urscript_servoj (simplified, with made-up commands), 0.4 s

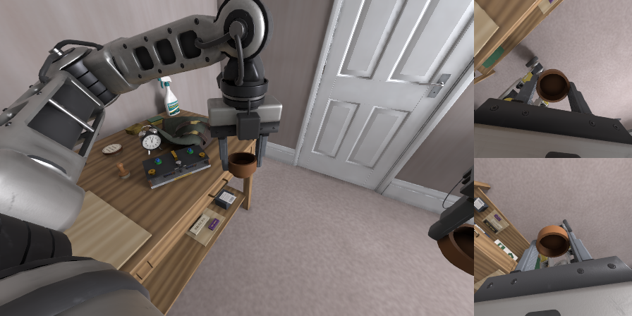R joints 103 48 -78 121 109 -104 96, 344 -165 1100, 0 0 -100, -34 -94 0, 57. L joints 105 48 -80 120 -70 103 -65, 344 165 1105, 0 0 -100, 64 -77 0, 56. Torso joints 430. Base. Head 30 38. Camera 115 43 1316, 68 40 -62, 50 -87 0
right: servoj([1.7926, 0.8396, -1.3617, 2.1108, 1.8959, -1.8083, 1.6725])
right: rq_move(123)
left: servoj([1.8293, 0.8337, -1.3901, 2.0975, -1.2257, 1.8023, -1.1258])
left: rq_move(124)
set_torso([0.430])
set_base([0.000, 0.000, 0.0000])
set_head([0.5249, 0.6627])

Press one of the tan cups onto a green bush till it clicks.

right: servoj([1.7937, 0.8403, -1.3609, 2.1135, 1.8970, -1.8084, 1.6745])
right: rq_move(146)
left: servoj([1.8304, 0.8346, -1.3893, 2.1001, -1.2246, 1.8023, -1.1239])
left: rq_move(147)
set_base([0.081, 0.000, 0.0015])
set_head([0.5230, 0.6626])
